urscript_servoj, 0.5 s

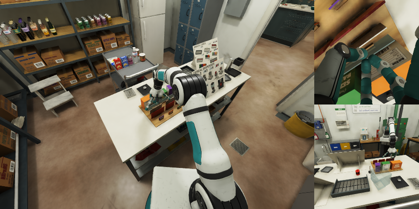R joints -19 52 70 8 60 -24, 669 247 119, -8 9 -99, 77 64 0, 5, tips 0 -11 144, 112 -36 130, 7 8 144, -7 8 144, -112 -36 130. Torso joints 761. Base. Camera 21 193 844, 65 4 -76, 7 -100 0
servoj([-0.3389, 0.9085, 1.2297, 0.1348, 1.0474, -0.4275])
rq_move(246)
set_thumb([0.000, -0.011, 0.144])
set_index([0.112, -0.036, 0.130])
set_middle([0.007, 0.008, 0.144])
set_ring([-0.007, 0.008, 0.144])
set_little([-0.112, -0.036, 0.130])
set_torso([0.761])
set_base([0.000, 0.000, 0.0000])

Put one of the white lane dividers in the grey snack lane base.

servoj([-0.3345, 0.9848, 1.2358, 0.1417, 0.9651, -0.4454])
rq_move(235)
set_thumb([0.000, -0.015, 0.146])
set_index([0.111, -0.036, 0.131])
set_middle([0.008, 0.012, 0.146])
set_ring([-0.009, 0.012, 0.146])
set_little([-0.111, -0.036, 0.131])
